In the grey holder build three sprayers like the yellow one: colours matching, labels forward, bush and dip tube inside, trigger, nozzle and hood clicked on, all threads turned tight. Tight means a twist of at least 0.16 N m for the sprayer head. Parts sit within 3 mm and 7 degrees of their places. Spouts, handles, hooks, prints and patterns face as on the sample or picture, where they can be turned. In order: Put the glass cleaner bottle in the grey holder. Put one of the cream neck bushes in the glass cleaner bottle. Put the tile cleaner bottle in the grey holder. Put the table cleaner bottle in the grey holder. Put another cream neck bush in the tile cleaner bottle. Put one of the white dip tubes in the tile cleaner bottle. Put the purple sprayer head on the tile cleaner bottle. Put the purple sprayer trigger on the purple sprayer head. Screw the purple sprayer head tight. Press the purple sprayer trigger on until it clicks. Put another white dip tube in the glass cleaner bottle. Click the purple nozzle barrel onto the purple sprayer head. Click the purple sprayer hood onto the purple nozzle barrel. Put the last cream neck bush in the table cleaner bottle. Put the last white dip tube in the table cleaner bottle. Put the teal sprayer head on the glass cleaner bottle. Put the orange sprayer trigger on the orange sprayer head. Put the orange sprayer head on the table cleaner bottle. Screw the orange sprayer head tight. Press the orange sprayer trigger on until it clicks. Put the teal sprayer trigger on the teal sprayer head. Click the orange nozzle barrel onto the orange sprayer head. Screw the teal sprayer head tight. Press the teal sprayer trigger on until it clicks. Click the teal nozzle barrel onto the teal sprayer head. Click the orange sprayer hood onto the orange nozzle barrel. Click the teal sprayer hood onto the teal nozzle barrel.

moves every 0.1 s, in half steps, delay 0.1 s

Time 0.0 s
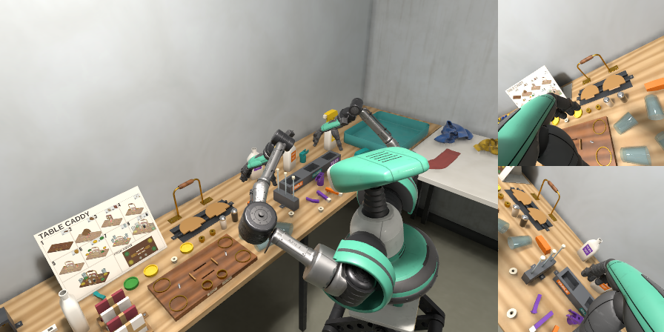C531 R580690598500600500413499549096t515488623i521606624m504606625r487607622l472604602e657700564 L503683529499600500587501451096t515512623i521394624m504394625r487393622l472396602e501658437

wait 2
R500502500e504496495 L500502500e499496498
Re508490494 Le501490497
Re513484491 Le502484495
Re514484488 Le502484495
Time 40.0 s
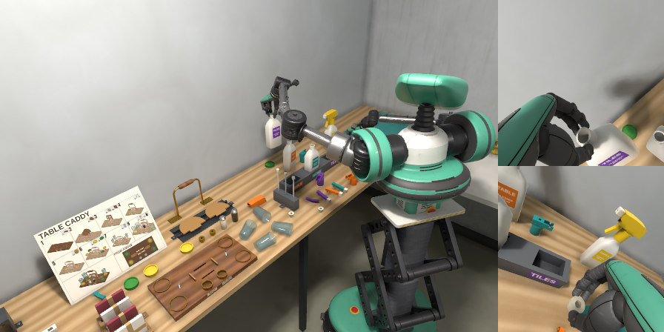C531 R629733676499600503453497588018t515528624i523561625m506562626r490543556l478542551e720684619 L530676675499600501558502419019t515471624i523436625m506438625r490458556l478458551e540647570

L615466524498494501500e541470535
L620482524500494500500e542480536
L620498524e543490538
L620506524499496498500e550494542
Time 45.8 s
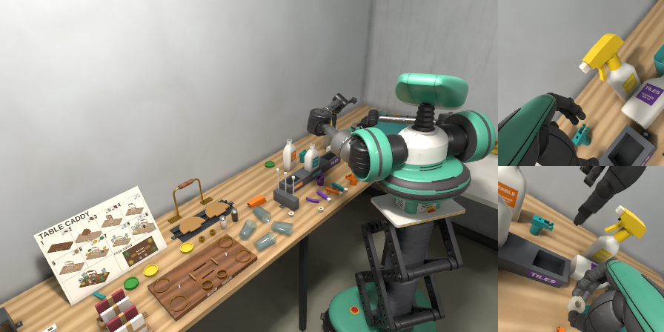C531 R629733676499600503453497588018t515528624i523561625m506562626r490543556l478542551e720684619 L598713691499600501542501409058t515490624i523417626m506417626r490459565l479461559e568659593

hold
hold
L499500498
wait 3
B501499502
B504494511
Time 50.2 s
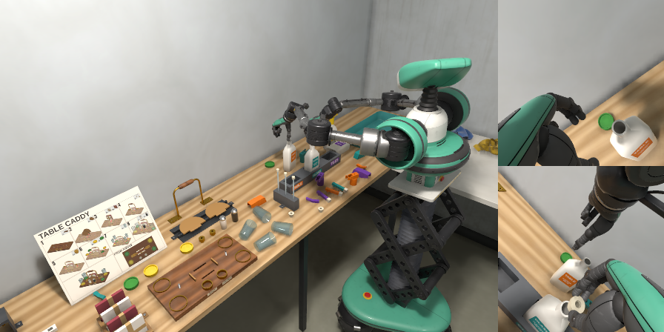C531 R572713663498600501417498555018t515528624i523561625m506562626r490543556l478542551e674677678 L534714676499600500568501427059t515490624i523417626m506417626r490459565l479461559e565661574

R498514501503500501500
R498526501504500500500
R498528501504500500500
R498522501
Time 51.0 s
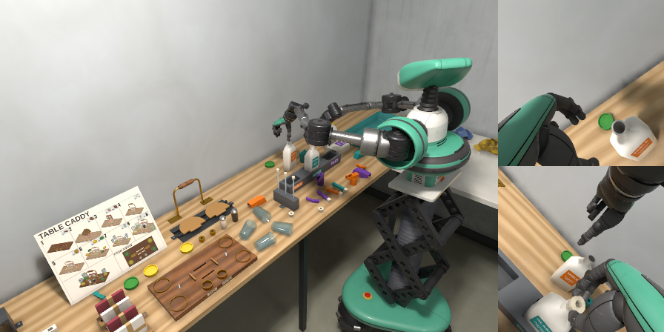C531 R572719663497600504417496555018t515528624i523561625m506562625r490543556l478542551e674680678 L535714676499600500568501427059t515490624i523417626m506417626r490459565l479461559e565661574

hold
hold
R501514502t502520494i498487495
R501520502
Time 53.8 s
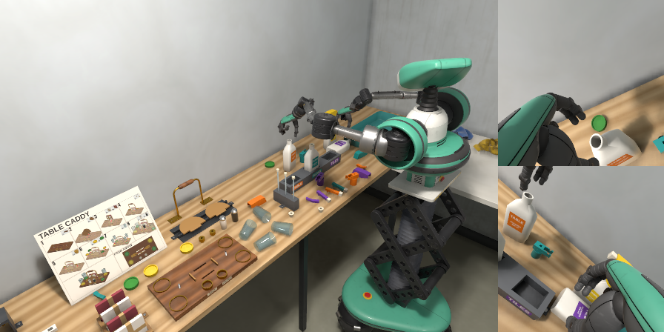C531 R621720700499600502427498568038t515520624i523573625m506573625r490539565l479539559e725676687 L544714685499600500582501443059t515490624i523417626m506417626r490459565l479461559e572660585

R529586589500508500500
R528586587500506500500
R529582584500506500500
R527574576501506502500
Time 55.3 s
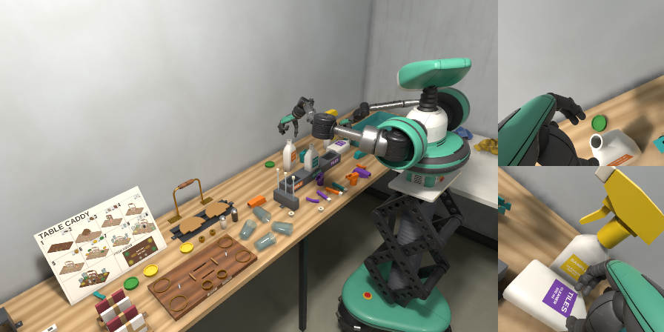C531 R630747728499600501432499573038t515520624i523573625m506573625r490540566l479539560e728682685 L544714685499600500582501443059t515490624i523417626m506417626r490459565l479461559e572660585

hold
hold
R498516501t500505500i500496500m500495500
R496530502
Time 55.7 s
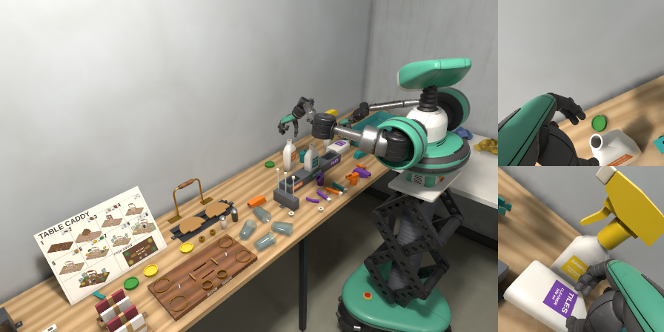C531 R630748727499600501432499573036t515521624i523572625m506572625r490540566l479539560e727683685 L544714685499600500582501443059t515490624i523417626m506417626r490459565l479461559e572660585

R494536501t500505500i500496500m500495500
R495532503498502501500t500502500i501500500m500499500
R497522499t501509498i500496499m500496499r500500499l500500499
R500506500500500500500t501517495i499492498m500492497r500500497l501500497e496496502
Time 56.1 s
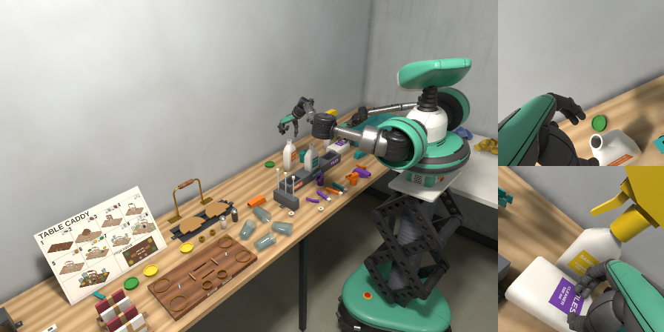C531 R629755728499600500432499574022t516529624i524567625m506566625r490540565l479539559e725686685 L544714685499600500582501443059t515490624i523417626m506417626r490459565l479461559e572660585

Rt502522493i499489497m500490496
Rt501516495i499492498m500492497r500500497
Rt499487504i501505502m500506503r500500502l500500502
R502502499l500500502
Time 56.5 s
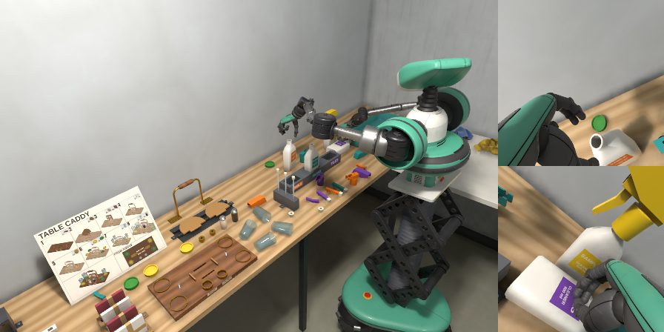C531 R629754728499600501432499573000t516544620i523560623m506559622r490540563l479539557e725685685 L544714685499600500582501443059t515490624i523417626m506417626r490459565l479461559e572660585

hold
R500504500r500500502l500500501
R502504499
R505504493
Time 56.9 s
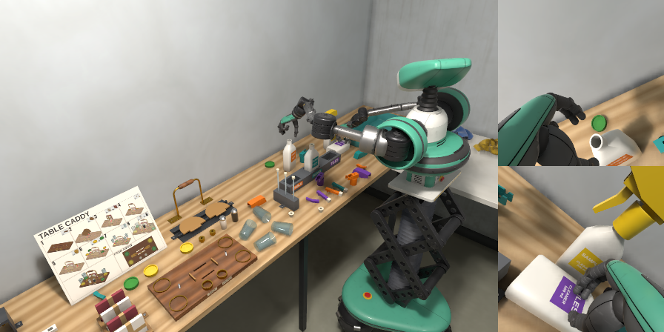C531 R629755728499600501432499573024t515527624i524566625m506567625r491540566l479539559e725685685 L544714685499600500582501443059t515490624i523417626m506417626r490459565l479461559e572660585

R513502486
R516504483
R516504483
R517504482
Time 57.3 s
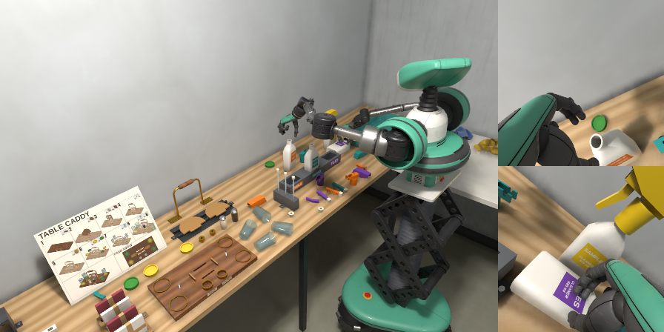C531 R632755725499600501432499573025t515527624i524567625m506567625r490540566l479539559e728685684 L544714685499600501582501443059t515490624i523417626m506417626r490459565l479461559e572660585

R517504482
R516504483 L500500500
R514504483
R509504488
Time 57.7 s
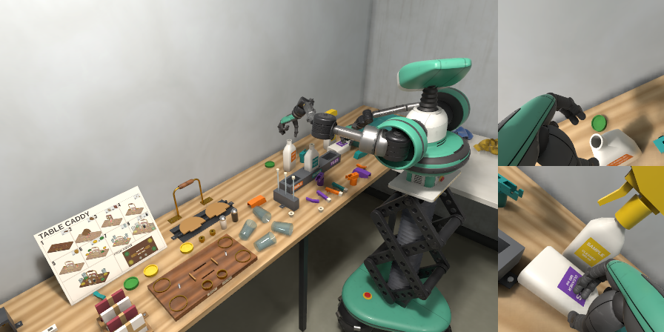C531 R635755721499600501432498573025t515527624i524567625m506567625r490540566l479539559e732684684 L544714685499600501582501443059t515490624i523417626m506417626r490459565l479461559e572660585

hold
hold
hold
R504504495
R512504489
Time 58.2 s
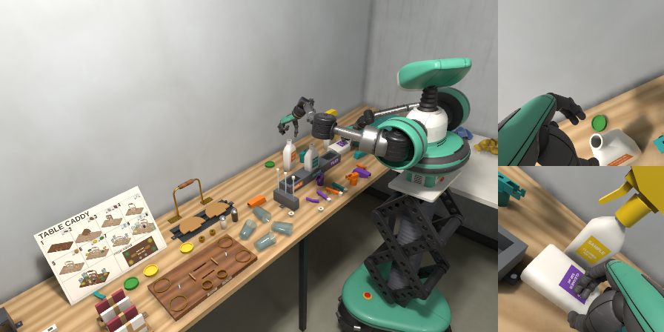C531 R635755721499600501432498573025t515527624i524567625m506567625r490540566l479539559e733684683 L544714685499600500582501443059t515490624i523417626m506417626r490459565l479461559e572660585

R517504484
R517504482
R517502482
R516500483
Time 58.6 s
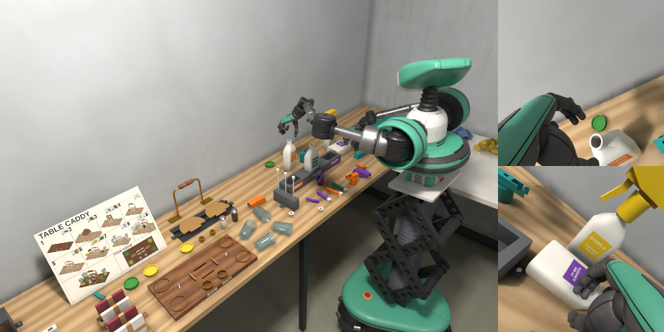C531 R639756717499600501432499573025t515527624i524567625m506567626r490540566l479539559e736683682 L544714685499600500582501443059t515490624i523417626m506417626r490459565l479461559e572660585

R511500487
R505500493
hold
hold
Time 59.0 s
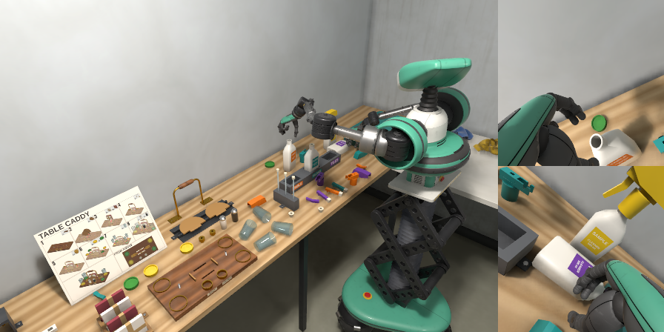C531 R640756715499600501432499573025t515527624i524567625m506567626r490540566l479539559e738683682 L544714685499600500582501443059t515490624i523417626m506417626r490459565l479461559e572660585

R500484496t500497500i500503500m500502500
R497470490t500492500i500508500m500508500
R490466485504500498500t500487500i500513500m500513500
R480474484506502494500t500483500i500516500m500517500
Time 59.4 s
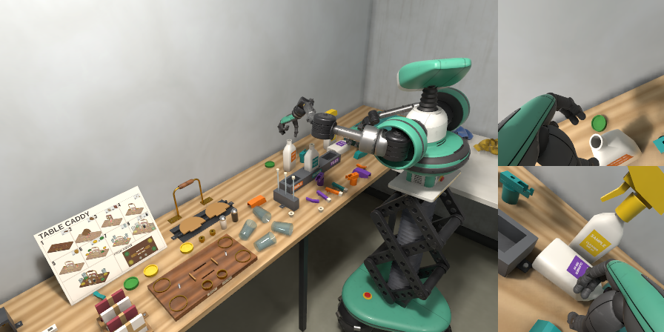C531 R640752714500600502432499573039t515520624i524574625m506574626r490540566l479539559e738681682 L544714685499600500582501443059t515490624i523417626m506417626r490459565l479461559e572660585

R470484482508502494500t500482500i500518500m500518500
R465494485511502494500t500481500i500518500m500518500
R465500485512502493500t500483500i500514501m500516500
R465502485512502493500i500510500
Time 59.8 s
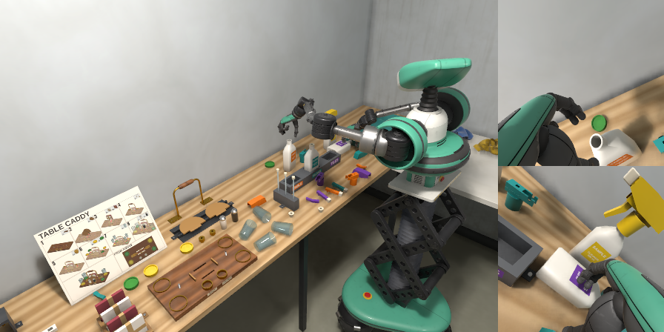C531 R634750711503600508433497574079t515500625i524594626m506594626r490540566l479539559e732684684 L544714685499600500582501443059t515490624i523417626m506417626r490459565l479461559e572660585

R464500483511502492500
R464500483511502492500
R465500485511502494500
R464502488511502494500e454508504
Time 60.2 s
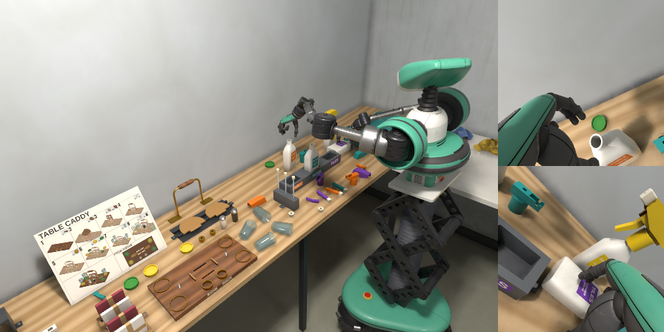C531 R627750708509598516434494575092t515492624i524598627m506601626r490540566l479539559e722689684 L544714685499600500582501443059t515490624i523417626m506417626r490459565l479461559e572660585

R465502494509502495500
R463502499509500495500
R466504505507500496500
R468504508505500497500
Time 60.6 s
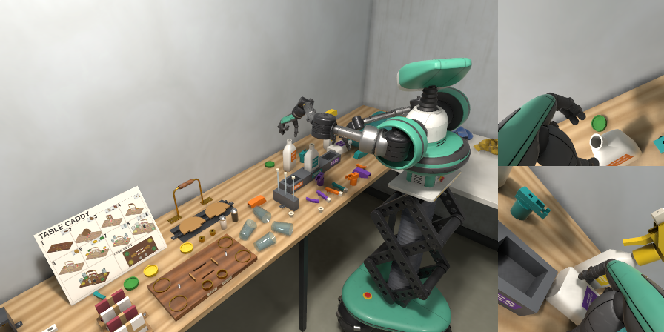C531 R619750707513597522434492575092t515492624i524598627m506601626r490540566l479539559e713690685 L544714685499600500582501443059t515490624i523417626m506417626r490459565l479461559e572660585

R471506513
R473506517
R476504519
R480504518500500500500
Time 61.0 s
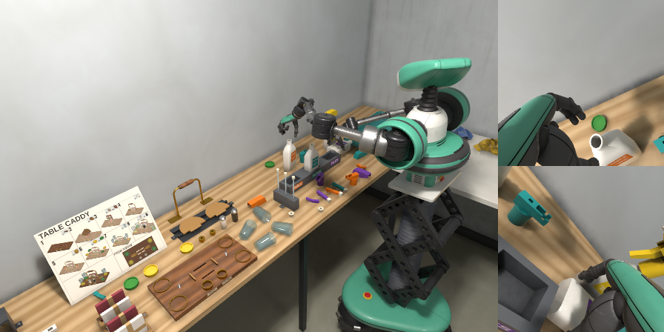C531 R613752710514596523435491575092t515492624i524598627m506601626r490540566l479539559e707691684 L544714685499600500582501443059t515490624i523417626m506417626r490459565l479461559e572660585

R488502511
hold
hold
hold
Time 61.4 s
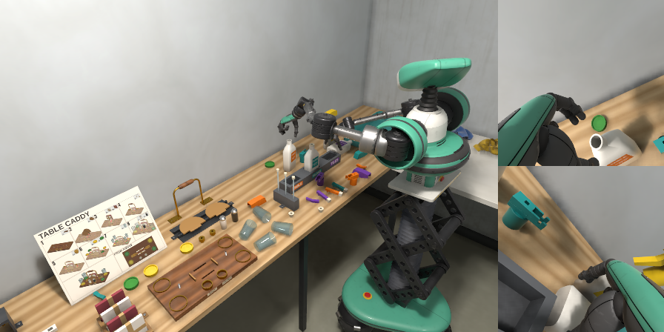C531 R611752712514596523435492575092t515492624i524598627m506601626r490540566l479539559e705692684 L544714685499600500582501443059t515490624i523417626m506417626r490459565l479461559e572660585

R502514504
R504532507501502502500
R506540508
R506536508503500501500
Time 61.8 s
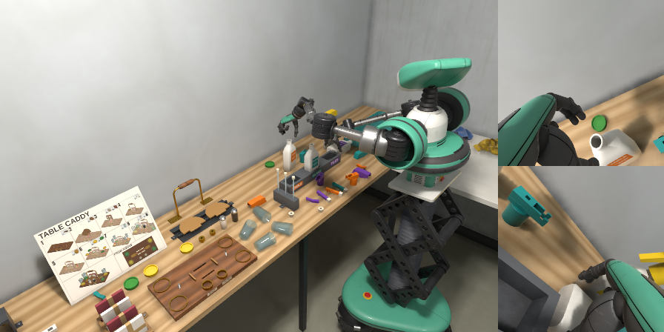C531 R612757714514596523435491576092t515492624i524598627m506601626r490540566l479539559e705694683 L544714685499600500582501443059t515490624i523417626m506417626r490459565l479461559e572660585

R506530506
R505526504
R504516503
hold
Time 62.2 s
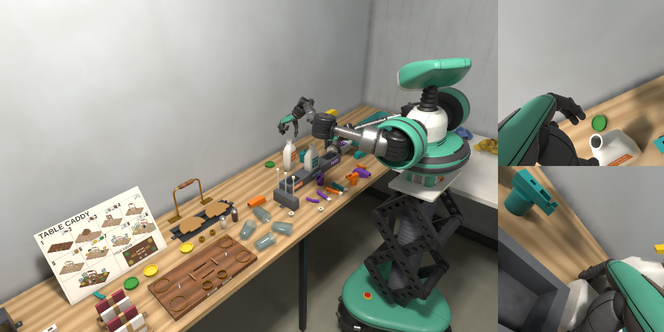C531 R612763715514596524435490575092t515492624i524598627m506601626r490540566l479539559e705696682 L544714685499600500582501443059t515490624i523417626m506417626r490459565l479461559e572660585

hold
R500498500t500505501m500498500r500500499
Rt500502500i500504499m500499500
Rt500504500i500501499m500496500
Rm500496500
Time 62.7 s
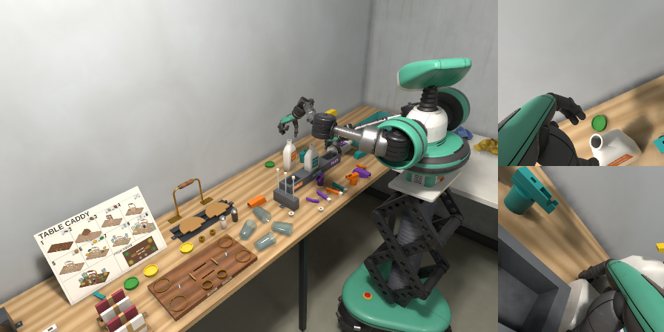C531 R612763715514596524435490575089t515496625i524600626m506599626r491540566l479539559e705696682 L544714685499600500582501443059t515490624i523417626m506417626r490459565l479461559e572660585

Rt500504499r500500501
Rt500504500i500497500m500496500
Rt500504500m500496500
Rt500506500i500497500m500496500
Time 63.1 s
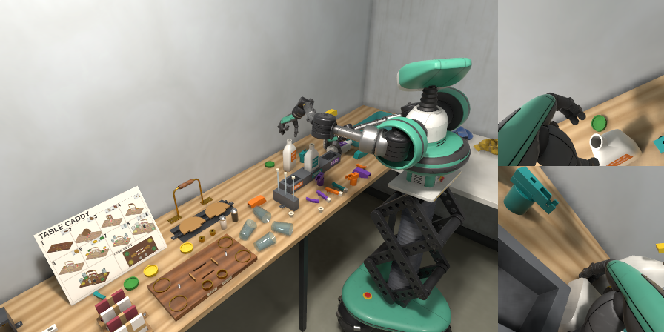C531 R612763715514596524435490575082t515499624i524597626m506595626r491540566l479539559e705696682 L544714685499600500582501443059t515490624i523417626m506417626r490459565l479461559e572660585

Rt500501500i500497500m500501500
hold
R499500498t500505501i500501500m500498500r500500499
Rt500514501i500497501m500494500r500500498l500500498
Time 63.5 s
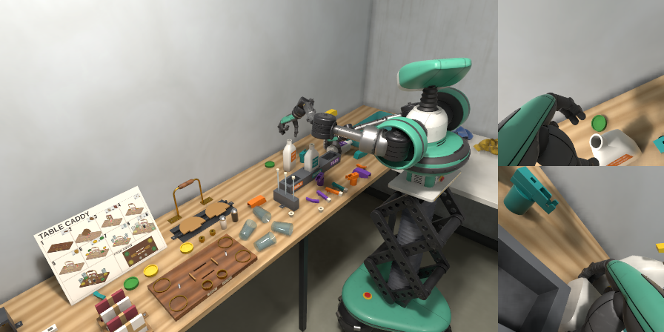C531 R612763715514596524435490575081t515500624i524595626m506595626r491540566l479539559e705696682 L544714685499600500582501443059t515490624i523417626m506417626r490459565l479461559e572660585

Rt501521500i500493501m500490499r500500497
R500500500t501520499i499491501m500489499r500500497l501500497
Ri499491501r500500497
Rt501519500r500500497l501501498
Rr500500497l500500498
Rr499500497l500500498
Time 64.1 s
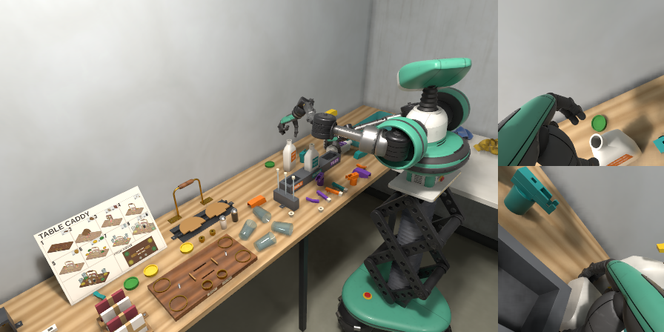C531 R612763715514596524435490575077t515503625i523595626m506595625r490540560l479540554e705696682 L544714685499600500582501443059t515490624i523417626m506417626r490459565l479461559e572660585

hold
Rr500501497l500501498
R501494497
R502486495
R504484491r499501499l500501498
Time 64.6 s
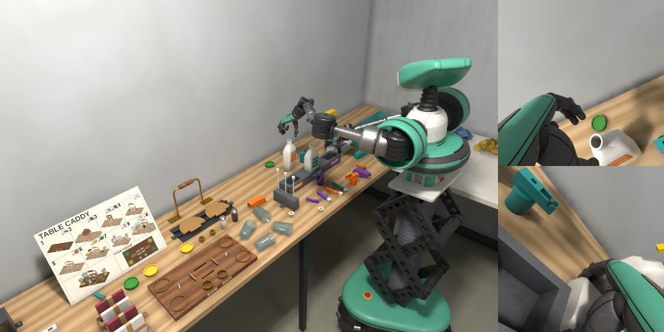C531 R612762714514596524435490575077t516503625i523595626m506595625r491541558l479541553e705695682 L544714685499600500582501443059t515490624i523417626m506417626r490459565l479461559e572660585

R510490485
R515496481
R516498480i500492501r500501499
R514502483
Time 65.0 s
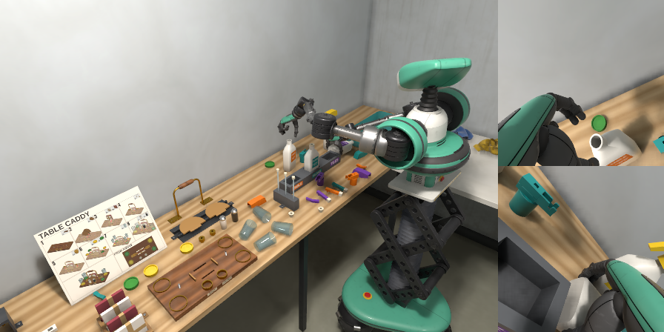C531 R615760710513596525435490575077t516503625i523595626m506595625r490542557l478541551e708695682 L544714685499600500582501443059t515490624i523417626m506417626r490459565l479461559e572660585

R511508487
R507508492t500519500r500502499
hold
R500500500
